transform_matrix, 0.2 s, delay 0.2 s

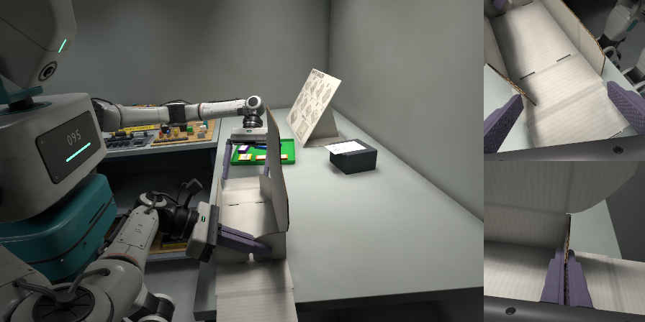R 528 -91 34, 87 1 -49, 1 -100 0, 3. L 495 235 44, -23 -66 -71, -94 35 -2, 128. Base. Camera 509 -562 467, -2 91 -42, 100 -2 -10
right matrix: 0.487 0.007 0.873 0.528 0.001 -1.000 0.007 -0.091 0.873 -0.003 -0.487 0.034; gripper: 0.003
left matrix: -0.264 -0.936 -0.231 0.495 -0.663 0.350 -0.662 0.235 0.701 -0.021 -0.713 0.044; gripper: 0.128
base: 0.000 0.000 0.000

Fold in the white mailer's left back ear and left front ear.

right matrix: 0.487 0.001 0.873 0.528 -0.003 -1.000 0.003 -0.092 0.873 -0.004 -0.487 0.034; gripper: 0.000
left matrix: -0.196 -0.970 -0.142 0.470 -0.700 0.239 -0.673 0.214 0.687 -0.033 -0.726 0.044
